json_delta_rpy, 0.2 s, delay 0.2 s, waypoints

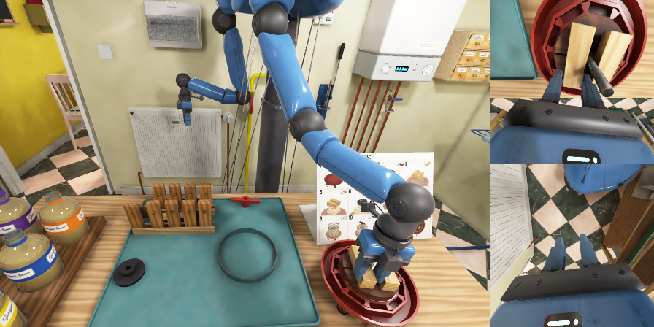R 285 -267 120, 0 0 -100, 0 100 0, 30. L 85 803 119, 0 -1 -100, -86 51 0, 38. Base. Camera 507 968 617, -37 -76 -53, -91 41 5

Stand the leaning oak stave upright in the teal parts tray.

{"right": {"position": {"x": 0.0, "y": -0.2, "z": -0.1}, "rotation": {"roll": 0.1, "pitch": 0.0, "yaw": 0.0}}, "left": {"position": {"x": 30.3, "y": -21.4, "z": 36.5}, "rotation": {"roll": -0.1, "pitch": 0.4, "yaw": -9.9}, "grip": 0.55}}
